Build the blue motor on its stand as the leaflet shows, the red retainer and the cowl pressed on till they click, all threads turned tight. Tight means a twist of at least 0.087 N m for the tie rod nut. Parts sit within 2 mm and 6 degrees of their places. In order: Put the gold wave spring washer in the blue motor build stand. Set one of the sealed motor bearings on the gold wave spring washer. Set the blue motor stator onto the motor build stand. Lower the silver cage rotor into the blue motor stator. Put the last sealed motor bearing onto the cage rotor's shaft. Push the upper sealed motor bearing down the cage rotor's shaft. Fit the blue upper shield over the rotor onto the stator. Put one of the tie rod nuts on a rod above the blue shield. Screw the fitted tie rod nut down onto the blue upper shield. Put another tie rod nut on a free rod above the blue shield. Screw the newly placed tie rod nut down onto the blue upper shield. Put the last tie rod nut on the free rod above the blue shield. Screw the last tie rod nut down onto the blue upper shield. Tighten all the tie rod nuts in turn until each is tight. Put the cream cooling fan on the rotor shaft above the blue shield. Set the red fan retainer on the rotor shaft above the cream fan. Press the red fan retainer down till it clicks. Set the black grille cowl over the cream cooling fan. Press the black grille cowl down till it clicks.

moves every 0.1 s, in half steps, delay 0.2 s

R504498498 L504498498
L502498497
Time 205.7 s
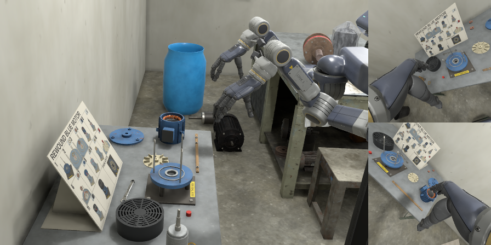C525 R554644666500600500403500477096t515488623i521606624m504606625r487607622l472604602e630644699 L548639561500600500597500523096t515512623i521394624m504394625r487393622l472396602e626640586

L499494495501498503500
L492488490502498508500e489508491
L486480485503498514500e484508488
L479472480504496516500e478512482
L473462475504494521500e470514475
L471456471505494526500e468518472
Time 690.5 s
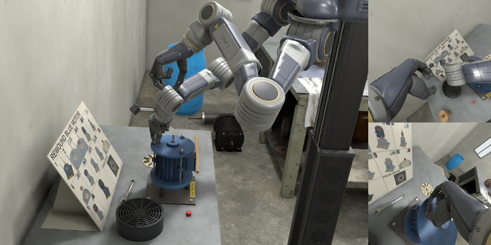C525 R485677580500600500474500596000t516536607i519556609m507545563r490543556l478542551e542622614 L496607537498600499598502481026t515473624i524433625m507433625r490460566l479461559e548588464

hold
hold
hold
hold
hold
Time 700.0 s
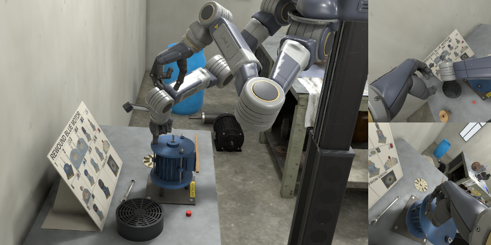C525 R486676580500600501500499600000t518536607i518556610m507545563r490543556l478542551e539618608 L496607537498600499598502481026t515473624i524433625m507433625r490460566l479461559e548588464

Rt500499500i500501500
Rt500497500i500502500
Rt500496500i499504500
Rt500495500i499506500m500500501r500500501
Rt500495500i499508499m500499505r500500503l500500503
Rt500498499i500505498m500498507r500498506l501498505
Rm499498508r500496505l500499503
Ri500500499m499500506r500498505l501498505
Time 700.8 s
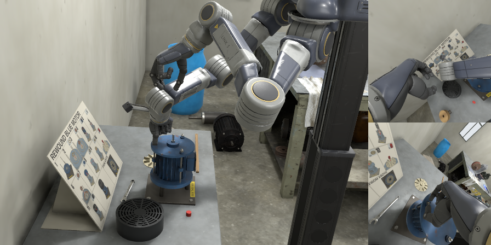C525 R486676580500600501501499600008t518531607i518562609m507545564r490543557l478542552e539618608 L496607537498600500598502481026t515473624i524433625m507433625r490460566l479461559e548588464

Rm500500504r500499504l500499504
Rm500501503l500498503
Rr500500502l500500502
Rl500500501
hold
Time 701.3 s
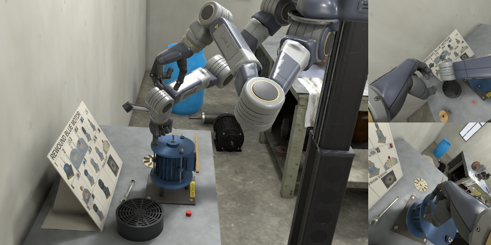C525 R486676580500600501501499600009t518530606i518564608m506543574r490540565l479539559e539618608 L496607537498600499598502481026t515473624i524433625m507433625r490460566l479461559e548588464

hold
hold
R502498504499502502500
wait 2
Rt500499500 L503498499
L503496488500496500500
R501496503 L503496472500492500500
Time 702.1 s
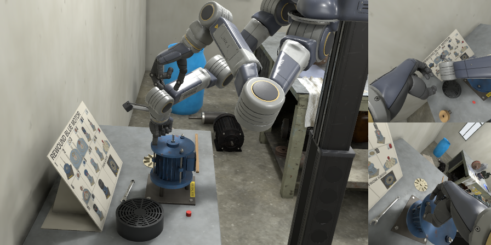C525 R486676580500600500502500600009t518530606i518564608m506544574r490540566l478539559e540618608 L496607537498600499598502481026t515473624i524433625m507433625r490460566l479461559e548588464

R502486501498496499500 L507496457500494500500
R500474500498488499500 L510494452500496500500
R503474499499470502500 L513490459499496502500
R505480499499452502500 L511488469499496502500
R507486497500444500500 L508492486
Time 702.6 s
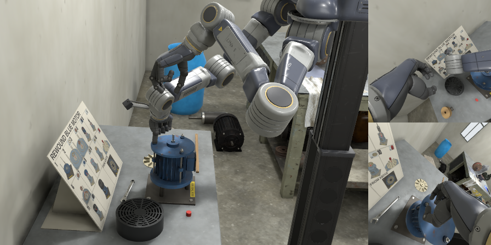C525 R486674580500600500497500600010t518529606i518564608m506544574r490540566l478539559e539619609 L497606528498600500599502486026t515473624i524433625m507433625r490460566l479461559e555590461

R506486494500442500500 L503496499
R507486492500442500500
R508486491500442500500
R510488487500442500500e513514540
R513488487500442500500e513512540
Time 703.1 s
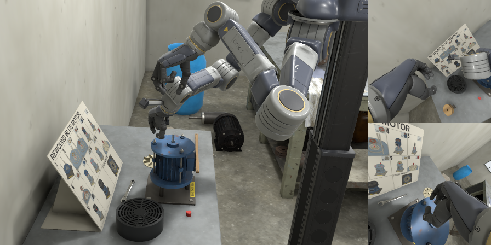C525 R487669578500600499449501586010t518529606i518564608m506544574r490540566l478539559e544625620 L498605523497600499599502488026t515473624i524433625m507433625r490460566l479461559e559590459

R514488485500442500500e517514538
R514488485500442500500e518512536 Le499492497
R515490483500442500500
R517492482498444499500
R520494482497444501500
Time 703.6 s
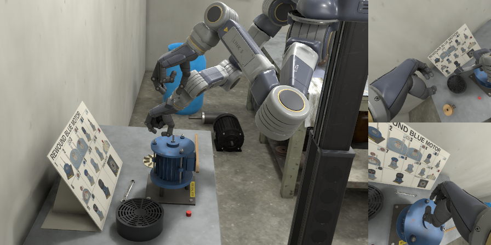C525 R489666574501600500414500550010t518529606i518564608m506544574r490540566l478539559e549629630 L498605523497600499599502488026t515473624i524433625m507433625r490460566l479461559e559589459

R520494482499442502500
R523494481500442500500e517504531
R524496484500442500500e514502532
R525500485500442500500e515502530
R527500486500442500500e513502529
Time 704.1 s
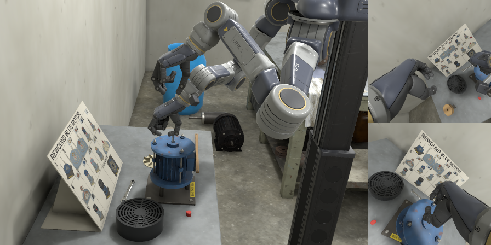C525 R494664568501600500400501492010t518529606i518564608m506544574r490540566l478539559e555632639 L498605523497600499599502488026t515473624i524433625m507433625r490460566l479461559e560589459

R527502490500442500500e510498529
R529504494498442499500e505494531
R527506498498442499500
R525510501500442500500
R523514504500442500500
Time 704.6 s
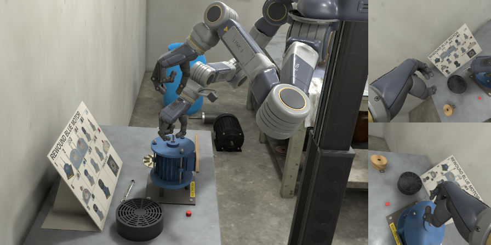C525 R501665564500600501417501445010t518529606i518564608m506544574r490540566l478539559e558632647 L498605523497600499599502488026t515473624i524433625m507433625r490460566l479461559e560589459

R522516506500442500500
R518520509500446500500
R514524508500452500500
R510524503500464500500
R506520501500478500500e481488505
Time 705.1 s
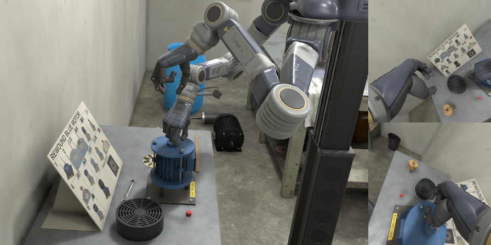C525 R507669565500600501462501408010t518529606i518564608m506544574r490540566l478539559e554627655 L498605523497600499599502488026t515473624i524433625m507433625r490460566l479461559e560589459

R503514502500488500500
R503510502
hold
hold
hold
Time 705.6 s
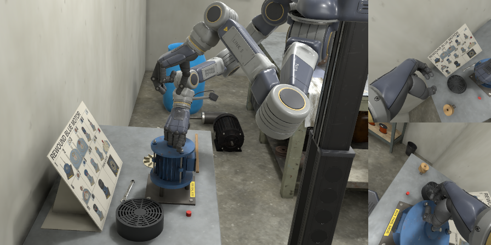C525 R508674565500600501481501402010t518529606i518564608m506544574r490540566l478539559e551625656 L498605523497600499599502488026t515473624i524433625m507433625r490460566l479461559e559589459

R501504503498500499500t499501500
R502508504496498500500
R503510502497496501500t500501500
R506510501500496500500
hold
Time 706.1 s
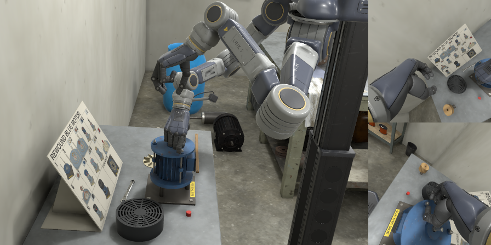C525 R508676565500600500481500402009t517530606i518564608m506544574r490540566l478539559e552625657 L498605523497600499599502488026t515473624i524433625m507433625r490460566l479461559e559589459

hold
hold
Rt500504500i501495500
hold
Rt500504500i501495500
Ri500495500
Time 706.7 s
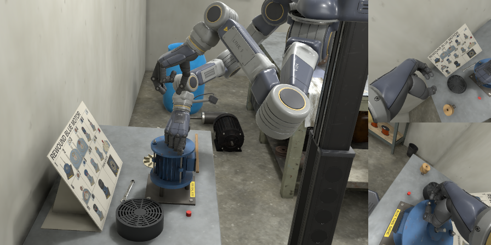C525 R508677565500600500483500401009t518530606i518564608m506544574r490540566l478539559e552626656 L498605523497600499599502488026t515473624i524433625m507433625r490460566l479461559e559589459

Rt500502500i500495500
Ri500495500
Rt500502500i500500499
Rt500499500i500499499
Rt500502498i501495497m500500499l500500499
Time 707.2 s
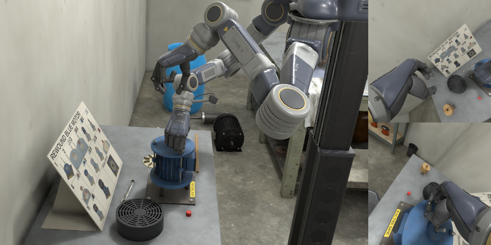C525 R508677565500600500483500401000t518535606i518557608m506544574r490540566l478539559e552626656 L498605523497600499599502488026t515473624i524433625m507433625r490460566l479461559e559589459

Ri501495498m500500498r500500499
Rt500503498i501494498r500500498l501500498
R502500504t500504498m500500498
Rt500505498i501494497m500500498r500501498
Rt500506497i501493496l500501499
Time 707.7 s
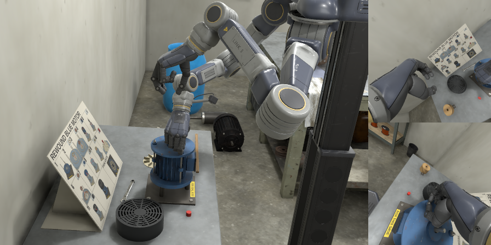C525 R508677565500600500483500401000t518535606i519556608m506544573r490540565l478539558e552626656 L498605523497600499599502488026t515473624i524433625m507433625r490460566l479461559e559589459

Rm500500498r499501498
Rt501507497i502492496l500500499
Rt501508496i502491495l500500499
Rr500500499
hold
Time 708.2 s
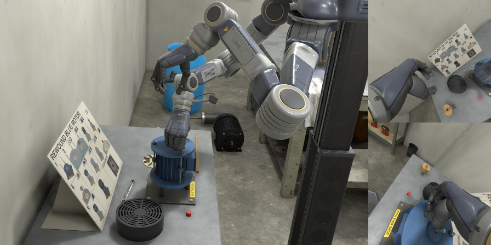C525 R508677565500600500483500401000t518535606i519556608m506544570r490541562l479540557e552626656 L498605523497600499599502488026t515473624i524433625m507433625r490460566l479461559e559589459

Rt501509495i501489494m500500499
hold
Rt501511494i502488493r500500499l500500499
hold
hold
